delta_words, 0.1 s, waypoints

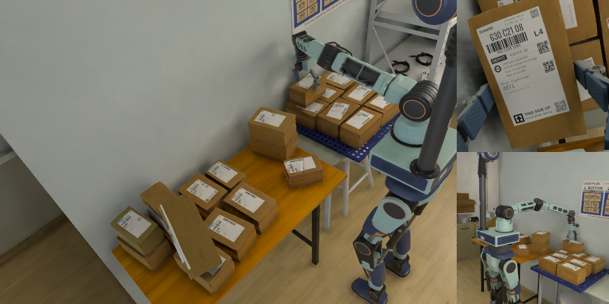R 240 1107 1613, 12 99 12, 68 0 -73, 112. Base. Camera 2027, -11 68 72, 99 16 0

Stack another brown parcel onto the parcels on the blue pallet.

R up 1 tipaway 1 tipleft 1 close 1 B500501500
